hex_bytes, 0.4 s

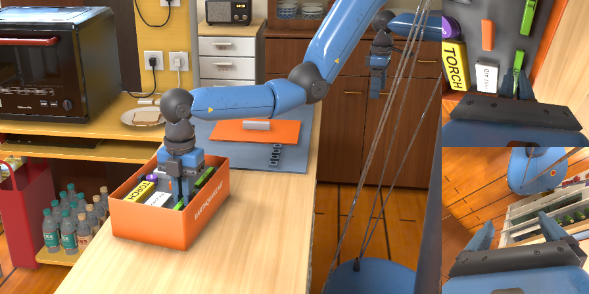R 500 586 1694, 0 100 0, -43 0 -91, 94. L -103 615 1066, 0 100 0, 93 0 -36, 13. Base. Camera 707, -1 42 91, 100 3 0

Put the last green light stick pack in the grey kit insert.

800800800800800800000800800800800800800BBD800800800
